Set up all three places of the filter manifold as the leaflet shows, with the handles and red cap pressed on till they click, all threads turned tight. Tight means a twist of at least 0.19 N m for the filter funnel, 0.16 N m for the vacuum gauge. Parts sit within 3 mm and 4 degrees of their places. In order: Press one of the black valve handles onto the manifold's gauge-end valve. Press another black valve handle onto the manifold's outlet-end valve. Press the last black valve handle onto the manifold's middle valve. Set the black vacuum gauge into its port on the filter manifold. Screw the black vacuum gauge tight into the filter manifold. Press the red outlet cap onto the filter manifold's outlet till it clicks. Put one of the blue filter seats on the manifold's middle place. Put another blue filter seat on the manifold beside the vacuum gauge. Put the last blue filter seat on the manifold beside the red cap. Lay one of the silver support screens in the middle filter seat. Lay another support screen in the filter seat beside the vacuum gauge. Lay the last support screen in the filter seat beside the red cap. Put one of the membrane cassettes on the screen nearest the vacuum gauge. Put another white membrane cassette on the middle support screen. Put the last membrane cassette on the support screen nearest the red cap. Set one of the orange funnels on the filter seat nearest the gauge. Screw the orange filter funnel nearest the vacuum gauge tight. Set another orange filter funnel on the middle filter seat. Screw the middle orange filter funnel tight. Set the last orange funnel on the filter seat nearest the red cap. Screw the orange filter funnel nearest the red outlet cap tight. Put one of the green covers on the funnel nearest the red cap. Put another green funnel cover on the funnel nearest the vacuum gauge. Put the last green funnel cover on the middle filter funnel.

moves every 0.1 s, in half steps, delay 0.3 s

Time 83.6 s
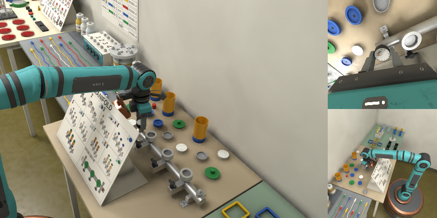C538 R487706487500600500535500406041

R498498500500638500500
R498498498500638500500
R497498499500636500500
R496498498500636500500
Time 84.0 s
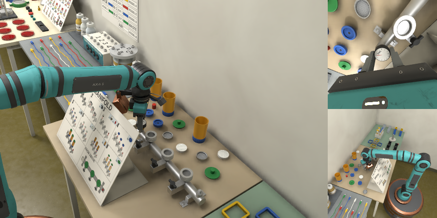C538 R487706488500600500470500405041

R496498499500638500500
R497498498500638500500
R494498498500638500500
R494498497500636500500
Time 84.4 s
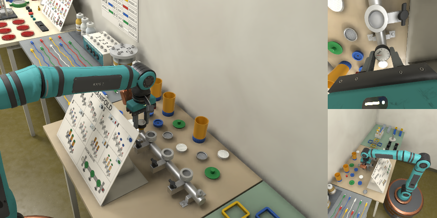C538 R487706488500600500410500456041

R494498496500636500500
R495498497500638500500
R494498496500638500500
R493498498498638501500
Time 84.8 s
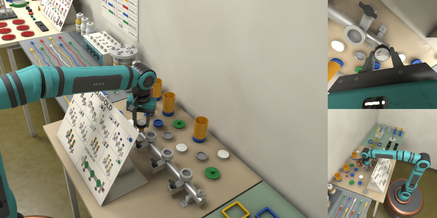C538 R488706488500600500403500525041

R494498498499636502500
R492498498499638502500
R492498498499638502500
R492498499500638502500
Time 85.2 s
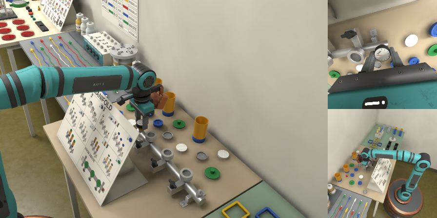C538 R488706488501600500460500592041

R492498499500636502500
R492498500501636502500
R493498499501636502500
R493498501501638502500
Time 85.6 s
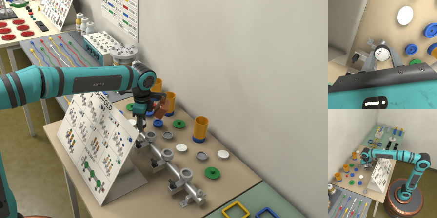C538 R488706487501600500539500592041

R494498501502638501500
R493498501502638501500
R494498500502636501500
R494498502502636500500
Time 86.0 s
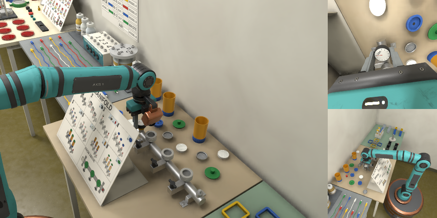C538 R488706487501600500589499545041

R494498501500620502500
R494496502501580502500
R496496500501538502511
hold
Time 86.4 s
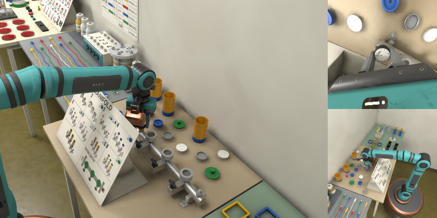C538 R487706487501600500594499467041

hold
hold
R499498498500484500500
R497498500500442500500
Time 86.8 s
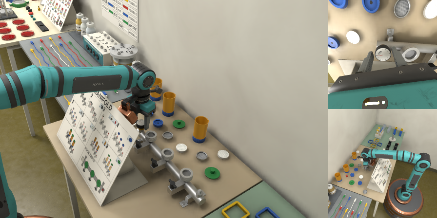C538 R487706488500600500577500436052

R497498500500402500500
R497498499500376500500
R497496499500368500500
R498496499502364500500
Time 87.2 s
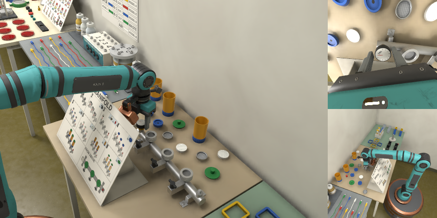C538 R487706488500600500583500445052

R498496498502364500500
R498498498500364500500
R499498497500364500500
R498498499501364498500
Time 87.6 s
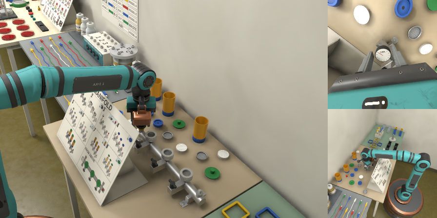C538 R487706488500600500596500526052

R497496497501364499500
R496496498502364499500
R497498499500364500500
R498498498500364500500
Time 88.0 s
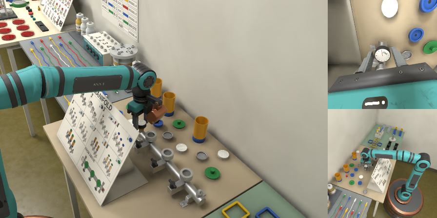C538 R487706488499600500557501582052

R498498498500364500500
R498496498500364500500
R498496499502364501500
R498498499502388501500
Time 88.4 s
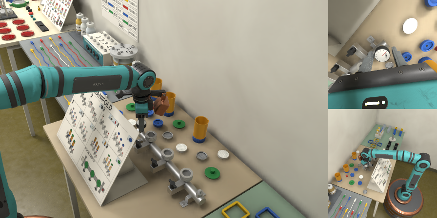C538 R487706488500600500471500596052

R499498499500430500500
R499498498500470500484
hold
hold
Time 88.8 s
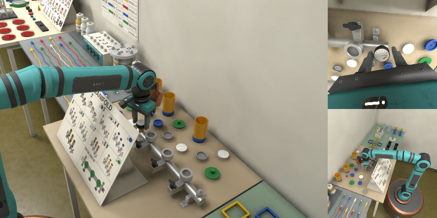C538 R487706488500600500414500551052

hold
R496498500500524500500
R496498500500570500494
R496498500502610499500
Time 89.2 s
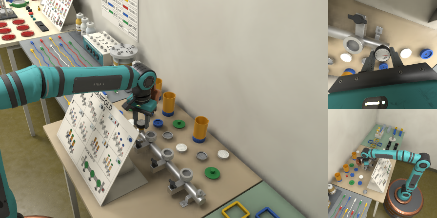C538 R487706487500600500411500545040

R496498501502634499500
R494498500500642500500
R496498499500644500500
R496498500500644500500
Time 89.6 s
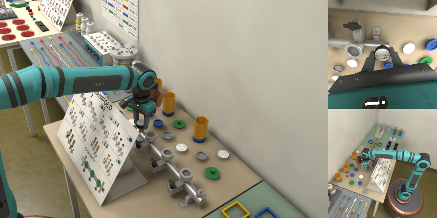C538 R487706487500600500429500570040

R496498499500644500500
R496498500500644500500
R496498499500644500500
R496498500500644500500
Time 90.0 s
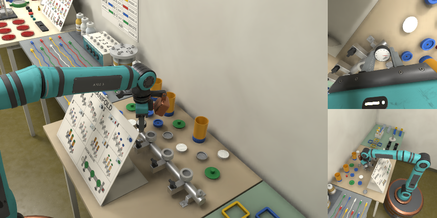C538 R487706488500600500503500600040

R494498499500644500500
R496498499500646500500
R494498499500646500500
R494498498500622500500
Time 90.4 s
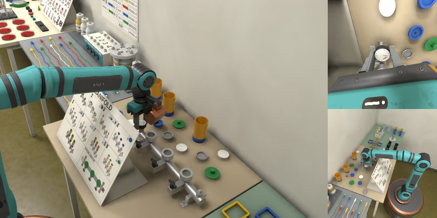C538 R487706488500600500582500557040

R494498497500578502500
hold
R493498497500516502504
hold
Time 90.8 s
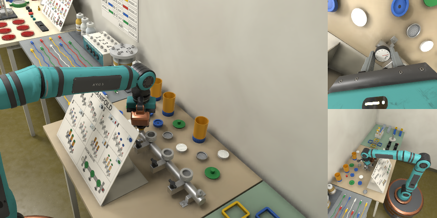C538 R488706488501600500600499491042

hold
hold
hold
R494498500500544502500
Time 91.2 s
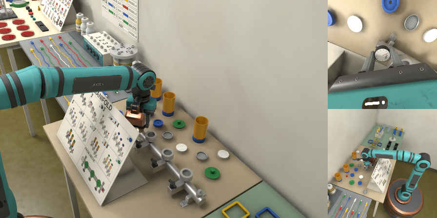C538 R488706488501600500597499476041

R494498500500580502500
R493498498501578502500
R495498498
hold
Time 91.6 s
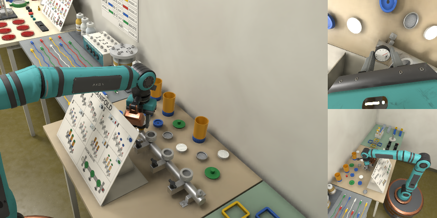C538 R488706488501600500594499465041

hold
hold
hold
R494498499500504500513
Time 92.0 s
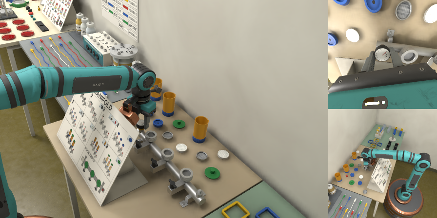C538 R487706488500600500581500442040

hold
hold
hold
R499490498
R499478498
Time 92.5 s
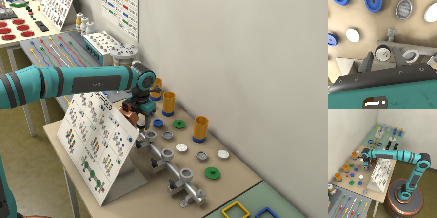C538 R487706488501600500581500441053

R500460503500494500500
R500446510502480499500
R504446522504454499500
R506456534506426498500
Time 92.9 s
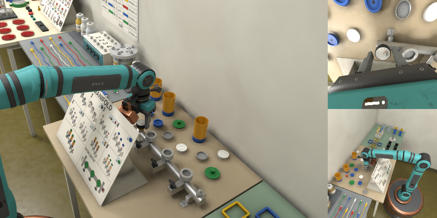C538 R487705488500600500581500441053

R509474543506400499500
R510488548508384499500
R508496547510376499500
R508500544512372501500
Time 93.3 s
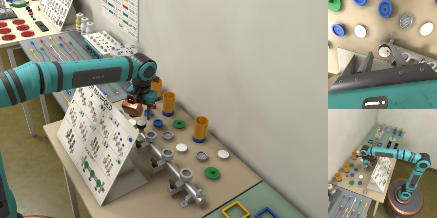C538 R488697492500600502594500467053

R508504541512370503500
R509506540511370505500
R508506540508370506500
R507508539507370508500
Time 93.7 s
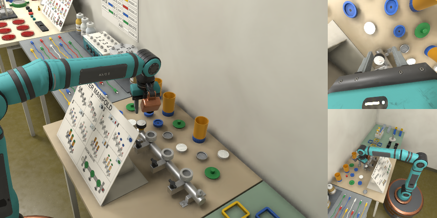C538 R490696500496600507592501538053

R505508537505370509482
R506508536503372510500
R506508536501372510500
R507508535499372510500
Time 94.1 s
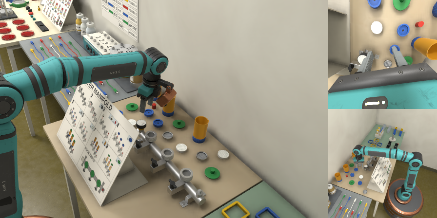C538 R492698507487599505540501592052

R506510534497370510500
R508510535496370509500
R508508535495370506500
R505510536494372505500
